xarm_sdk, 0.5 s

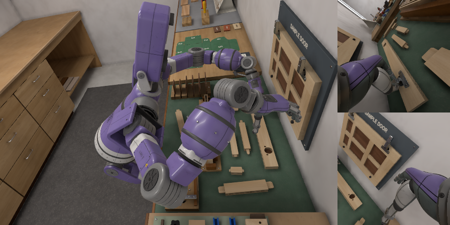R 536 -249 367, 19 2 -98, 93 31 18, 96, tips 15 -12 123, 21 106 124, 4 106 125, -13 107 122. L 604 203 42, 29 0 -96, 3 100 1, 4, tips 15 -34 124, 16 -60 125, 6 -45 63, -10 -43 56. Base. Camera 352 -750 908, -18 72 -67, 98 8 -19
right.set_servo_cartesian([535.6, -249.0, 367.0, 169.5, 2.2, 107.9])
right.set_gripper_position(850)
right.move_thumb(15.0, -12.1, 123.0)
right.move_index(21.1, 105.7, 124.2)
right.move_middle(4.0, 106.4, 125.3)
right.move_ring(-12.5, 106.8, 121.6)
left.set_servo_cartesian([603.7, 203.4, 42.3, 179.2, 16.6, 177.8])
left.set_gripper_position(33)
left.move_thumb(15.1, -33.7, 123.8)
left.move_index(15.6, -59.9, 125.2)
left.move_middle(6.5, -45.0, 62.7)
left.move_ring(-10.0, -43.0, 55.7)
base.move(0.0, 0.0, 0.0)

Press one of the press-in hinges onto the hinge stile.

right.set_servo_cartesian([535.6, -248.7, 366.9, 169.5, 2.2, 107.9])
right.move_thumb(14.9, -12.0, 123.1)
right.move_index(21.1, 105.6, 124.3)
right.move_middle(3.9, 106.3, 125.3)
right.move_ring(-12.6, 106.7, 121.6)
left.set_servo_cartesian([603.7, 204.1, 30.5, 179.2, 16.6, 177.8])
left.set_gripper_position(0)
left.move_thumb(21.7, -77.3, 98.2)
left.move_index(26.5, -15.3, 94.3)
left.move_ring(-9.9, -43.0, 55.6)
base.move(-0.2, 0.0, 0.0)
